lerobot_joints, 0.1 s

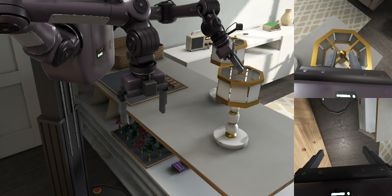R joints 160 54 -144 125 -77 33 -169, 384 -278 1160, 0 0 -100, 69 72 0, 110. L joints 76 56 -65 102 -73 -32 -54, 626 260 1115, 64 2 -77, 3 -100 0, 33. Torso joints 807. Base. Camera 613 -943 1594, -27 83 -48, 95 31 -1
{"right_j1.pos": 159.9, "right_j2.pos": 53.9, "right_j3.pos": -144.4, "right_j4.pos": 125.5, "right_j5.pos": -76.9, "right_j6.pos": 33.1, "right_j7.pos": -169.2, "right_grip.pos": 100, "left_j1.pos": 75.8, "left_j2.pos": 56.0, "left_j3.pos": -64.6, "left_j4.pos": 101.7, "left_j5.pos": -73.2, "left_j6.pos": -31.9, "left_j7.pos": -54.2, "left_grip.pos": 30, "t1.pos": 806.5, "forward.pos": 0.0, "left.pos": 0.0, "turn_left.pos": 0.0}

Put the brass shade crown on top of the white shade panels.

{"right_j1.pos": 160.0, "right_j2.pos": 54.0, "right_j3.pos": -144.4, "right_j4.pos": 125.6, "right_j5.pos": -76.9, "right_j6.pos": 33.1, "right_j7.pos": -169.1, "right_grip.pos": 100, "left_j1.pos": 79.7, "left_j2.pos": 58.5, "left_j3.pos": -65.9, "left_j4.pos": 107.0, "left_j5.pos": -77.2, "left_j6.pos": -29.6, "left_j7.pos": -48.8, "left_grip.pos": 30, "t1.pos": 806.7, "forward.pos": 0.0, "left.pos": 0.0, "turn_left.pos": 0.0}
